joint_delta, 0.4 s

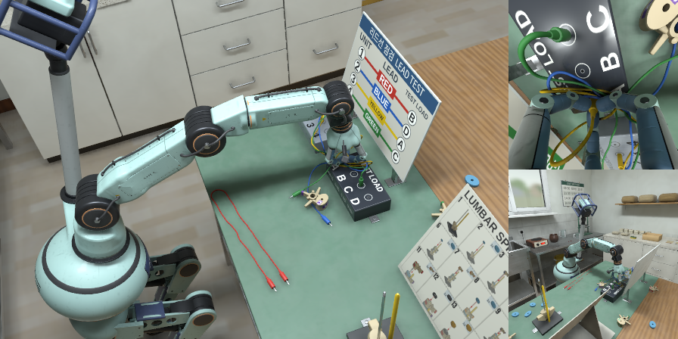R joints 10 42 37 5 79 -139, 683 -96 64, 14 3 -99, -62 78 -7, 8, tips 0 -12 130, 11 7 128, -9 5 129. Torso joints 51. Base. Camera 178 -1123 1322, 15 65 -74, 94 -32 -10

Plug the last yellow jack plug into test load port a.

R499509510501488499492t500515490i484491488m518490484 B500500500
